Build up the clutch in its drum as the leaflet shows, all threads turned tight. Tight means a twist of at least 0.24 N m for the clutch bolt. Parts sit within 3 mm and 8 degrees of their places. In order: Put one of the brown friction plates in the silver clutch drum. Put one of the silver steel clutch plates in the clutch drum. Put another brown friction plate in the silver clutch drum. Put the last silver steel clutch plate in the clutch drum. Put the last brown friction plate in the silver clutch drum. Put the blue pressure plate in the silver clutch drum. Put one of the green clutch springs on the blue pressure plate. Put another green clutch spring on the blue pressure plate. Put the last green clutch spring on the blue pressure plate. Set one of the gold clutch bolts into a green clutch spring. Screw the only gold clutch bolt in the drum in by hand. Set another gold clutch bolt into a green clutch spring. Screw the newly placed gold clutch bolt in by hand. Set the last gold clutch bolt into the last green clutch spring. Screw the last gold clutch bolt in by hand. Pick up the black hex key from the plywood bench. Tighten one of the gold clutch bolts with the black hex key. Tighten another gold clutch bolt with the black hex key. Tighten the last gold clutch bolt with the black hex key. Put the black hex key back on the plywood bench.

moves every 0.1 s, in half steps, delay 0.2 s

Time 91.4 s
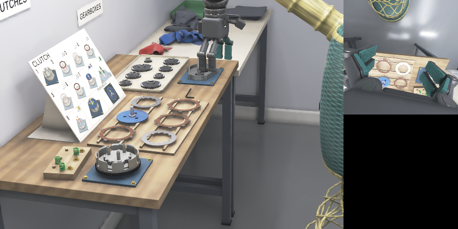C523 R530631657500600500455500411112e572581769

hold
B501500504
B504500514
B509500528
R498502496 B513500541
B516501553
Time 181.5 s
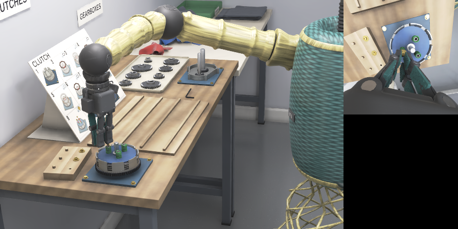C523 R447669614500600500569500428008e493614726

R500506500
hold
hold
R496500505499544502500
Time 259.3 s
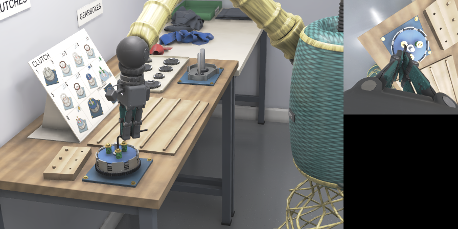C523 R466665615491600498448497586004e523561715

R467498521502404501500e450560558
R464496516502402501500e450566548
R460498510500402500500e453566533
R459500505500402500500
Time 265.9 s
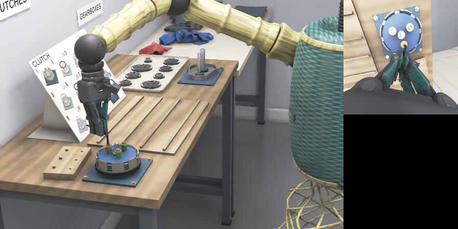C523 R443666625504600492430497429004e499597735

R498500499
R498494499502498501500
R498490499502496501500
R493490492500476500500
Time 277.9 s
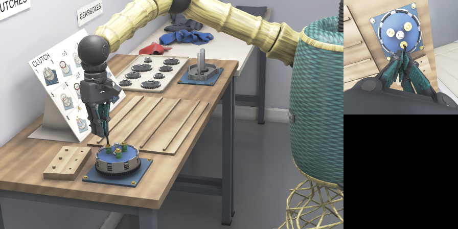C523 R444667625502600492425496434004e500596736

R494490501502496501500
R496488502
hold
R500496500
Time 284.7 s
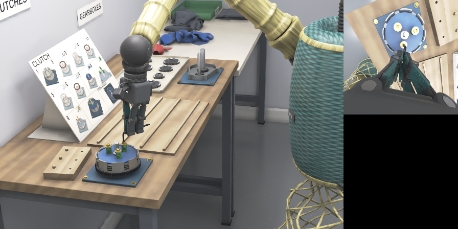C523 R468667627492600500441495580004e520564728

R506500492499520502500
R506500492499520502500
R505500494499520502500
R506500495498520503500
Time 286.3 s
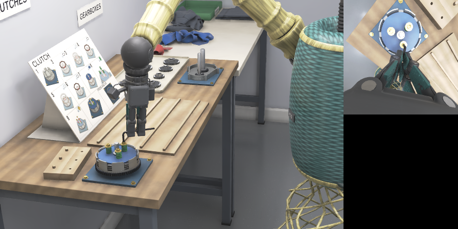C523 R470667623493600504477495597004e525560719

R504500491498522503500
R500500500500498500500
hold
hold
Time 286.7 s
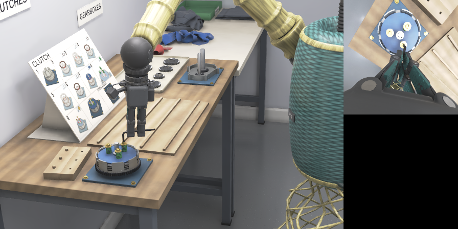C523 R470667622494600504487495599005e526559717

hold
hold
R503500502499496502500
R503500502500492503500
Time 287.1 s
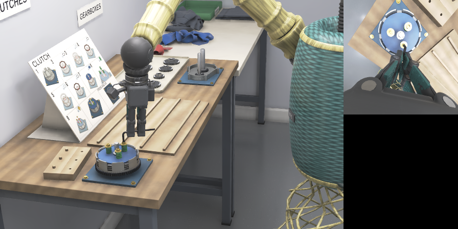C523 R470667623493600504482495598004e525559718

R503498502500494503500
R503496502500494500500
R503494502
R503492502500496500500
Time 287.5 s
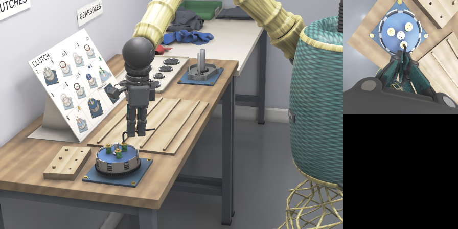C523 R470667623492600503479495598004e526559719

R503490502
R504488501
hold
R498498499
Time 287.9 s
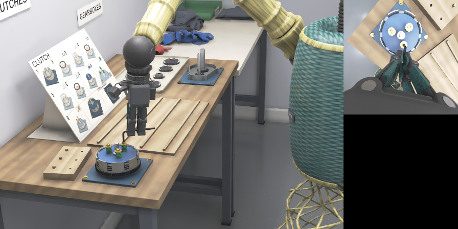C523 R470666623491600503476495597004e526559720

hold
hold
R501492498
R501484498
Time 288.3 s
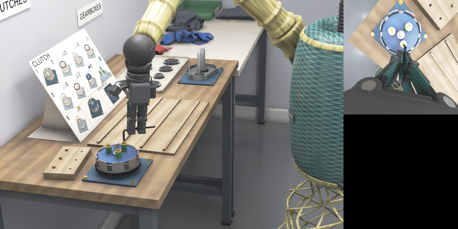C523 R470665623491600503476495597004e526559720

R500476500
R502474504
R504480515500496497500
R511490533500492497500
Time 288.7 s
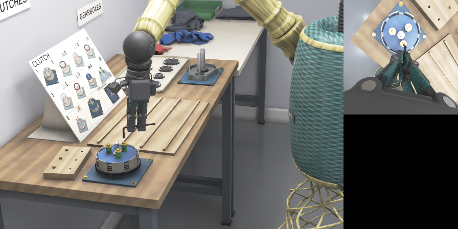C523 R470662623491600503475495597004e527558721

R521496565499486494500
R532498595498480493500e511494600
R537502612497478490500
R539508618497476490500
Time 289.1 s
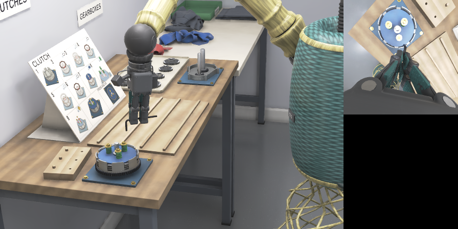C523 R473660631493600502469496595004e527557730

R539512618497474490500
R539510618497476490500
R541510620497476490500
R540512621496474489500
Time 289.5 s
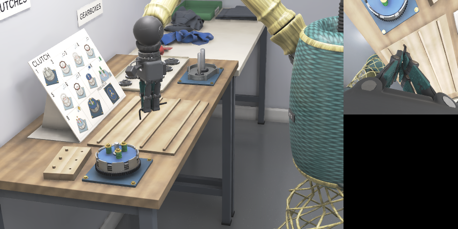C523 R481661656499600498453501588004e531558758

R538514620496474489500
R540514621494476491500
R541514620496476492500e554550622
R541512620496476492500e557556614
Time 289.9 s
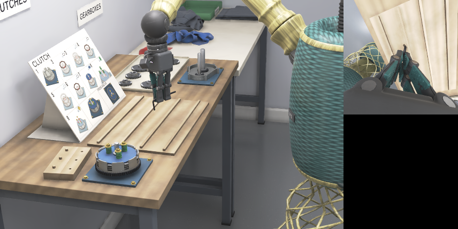C523 R489663683507600494437509577004e537567788

R538514617494476491500e561566612
R538516617494474491500
R540516621494474491500
R541516620493476492500
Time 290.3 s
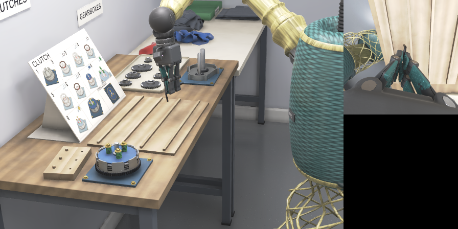C523 R498666709513599491425516564004e550580815

R541516620493476492500
R538516620493476490500
R539518618493476490500
R537524614493476492500
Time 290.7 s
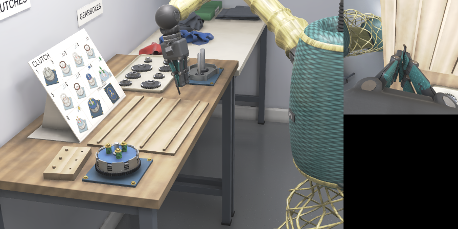C523 R506670735520597487415524548004e567600838

R532542595493478492500
R522556568495480494500
R512550541496486495500
R508534523500492497500
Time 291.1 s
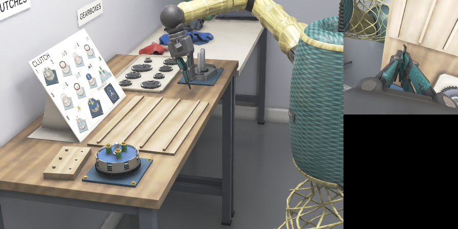C523 R514676759528595484410532530004e584625852

R504524511500496500500
R500520503
R500516500
R498510499
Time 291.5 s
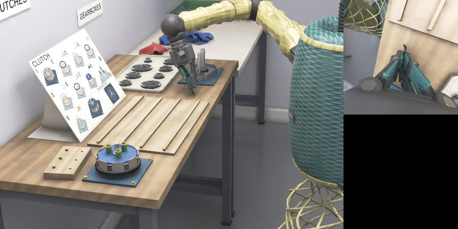C523 R516684766531594484409534523004e588633854

R496508499
R492508501
R489510502
R488512503
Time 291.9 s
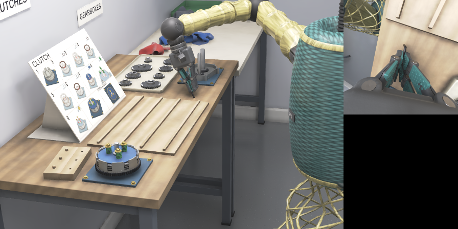C523 R515687766531594484409534523004e588634854

R489512502505500506500
R492510501506500512500
R493508500507500518500
R494508501506502522500
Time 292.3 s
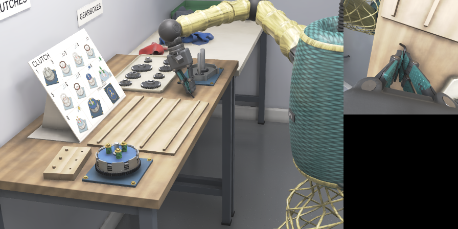C523 R513689767530594484408533523004e587633854

R497506500507502525500
R500502500508500526500
R501500498508500526500
R500500497507500525500
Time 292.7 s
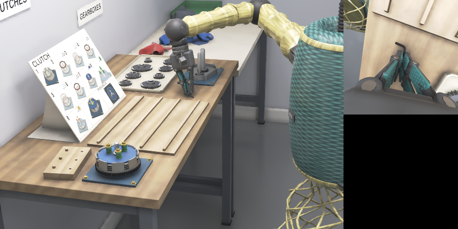C523 R512690767515598488405518524004e591638855

R500500497505500516500
R500500500501500506510
R500500500500500500508
hold
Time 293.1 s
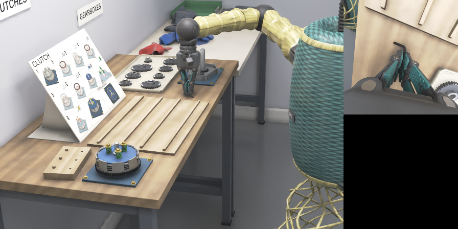C523 R511690767498600493403500525004e596645857

hold
hold
hold
R501494498
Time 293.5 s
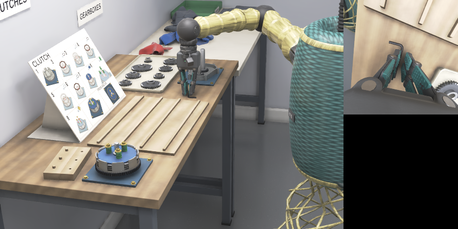C523 R511690767498600493403500525014e596646857

R501484498500500500536
R501466498
R498448499
R498426499
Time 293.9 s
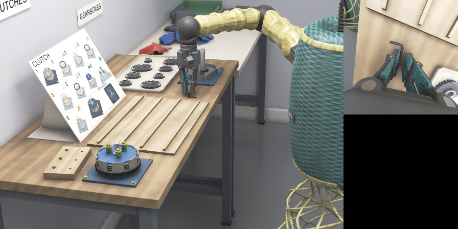C523 R512688767498600493403500525026e596645857

R501414498
R501406498e486468495
R500406500
R498412499
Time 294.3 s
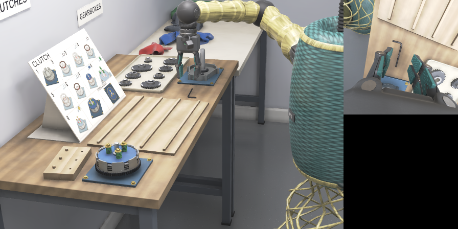C523 R512671767498600493403500525050e595640856

R500416497
R501434498e486472492
R500458500e490492497
R500482500e494496498
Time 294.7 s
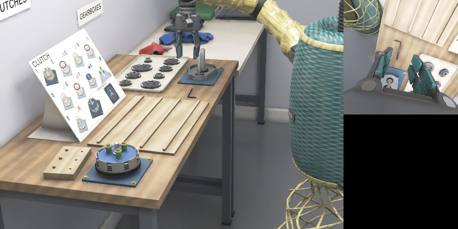C523 R512652767498600493403500525050e592632855

hold
hold
hold
hold
